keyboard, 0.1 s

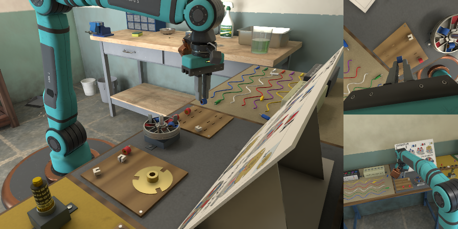R 81 283 679, 0 100 1, -89 0 -46, 13. Camera 371, -1 45 89, 100 3 0

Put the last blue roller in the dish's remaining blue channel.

> a17 r4 s15 e8 x4
